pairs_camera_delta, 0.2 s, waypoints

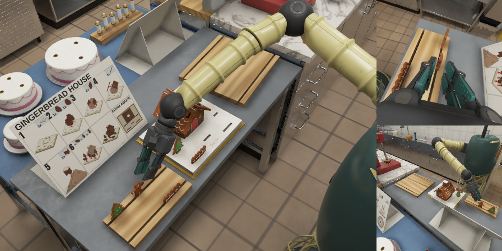R -137 148 1163, -40 88 24, -78 -47 42, 24. Camera 1082, -1 -65 -76

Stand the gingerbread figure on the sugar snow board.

position x=-14 y=+31 z=+9 rotation rx=+0.4 ry=-0.1 rz=-0.5
